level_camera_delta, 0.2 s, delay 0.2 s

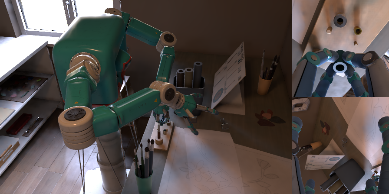R 171 660 796, 64 70 31, -74 46 49, 126, tips 0 -73 123, 72 0 123, 0 73 123, -72 0 123. L 48 977 1126, 2 100 0, -48 1 -87, 13, tips 0 13 123, 13 0 123, 0 -13 123, -13 0 123. Base. Camera 1031, -2 59 81, 100 4 0

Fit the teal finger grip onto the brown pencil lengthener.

R500500500t500500500i500500500m500501500r500500500 L493442457500500500487t500491496i487500493m500514493r513500493 B500500500
